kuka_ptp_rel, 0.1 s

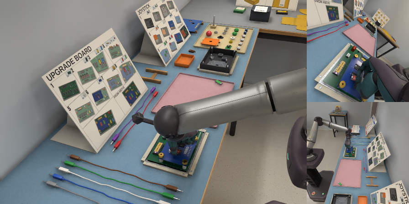R joints -70 50 -51 81 4 80 115, 485 217 34, 1 0 -100, 0 -100 0, 0, tips 17 40 104, 20 51 105, 6 45 63, -10 43 57, -22 42 51. Torso joints 596. Base. Camera 275 859 693, 33 -75 -57, -92 -39 -3

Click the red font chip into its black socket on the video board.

PTP_REL {A1 -0.02, A2 -0.24, A3 -0.11, A4 -0.07, A5 -0.14, A6 0.23, A7 -0.11}
GRIP(0.2)
